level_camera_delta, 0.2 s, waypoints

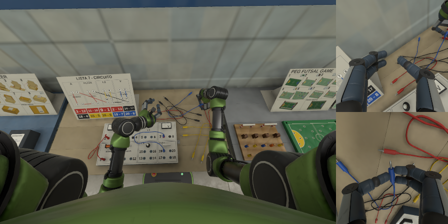R 229 772 463, 0 100 0, 42 0 -91, 7, tips 0 -12 128, 12 12 130, -12 12 130. L -73 607 372, 24 34 91, 78 48 -39, 23, tips 0 21 145, 12 -19 146, -12 -19 147. Base. Head 0 62. Camera 825, 0 88 47, 100 0 0

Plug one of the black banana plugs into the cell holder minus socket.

R525526421500535500493t500504498i500496499m500496499 L492501493501499501501t500500500i500500500m500500500 B500499500
